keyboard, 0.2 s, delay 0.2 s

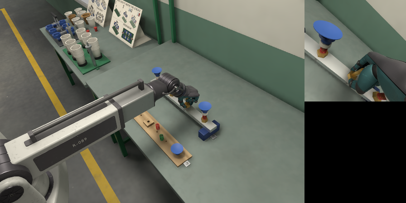R 64 778 772, -2 100 0, 80 2 60, 19, tips 15 29 122, 24 63 123, 6 63 122, -8 28 66, -17 30 58. Base. Camera 862, -9 69 72, 99 13 0

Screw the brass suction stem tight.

> e23 l1 x15 thumb 0 1 -1 ring -1 1 -1
